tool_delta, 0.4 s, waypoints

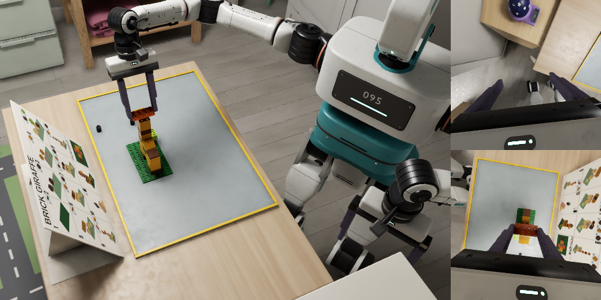R -176 982 941, 14 95 -27, -90 1 -43, 63. L 370 909 482, 0 100 0, -81 0 58, 128. Base. Camera 1193, 5 77 63, 100 -6 0

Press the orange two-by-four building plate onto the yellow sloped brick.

R495499518499501500489 L500500500 B500500500
